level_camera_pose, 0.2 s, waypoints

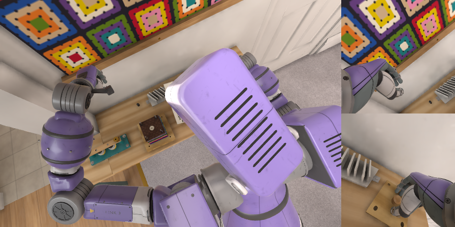R 177 902 570, 0 100 0, -24 0 97, 40, tips 15 19 124, 24 74 126, 7 74 125, -10 41 65. L -330 527 312, -7 98 16, 32 17 -93, 11, tips 14 -34 124, 23 -60 125, 7 -60 125, -10 -40 66. Base. Camera 926, -15 93 34, 99 16 0
R544726393500600500476500597040t500500500i500500500m500500500r500500500 L418632328493598516532517407011t500500500i500500500m500500500r500500500 B500500500

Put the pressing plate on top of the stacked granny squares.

R544726392 L417632328493598516532517407011m500501500r500499499
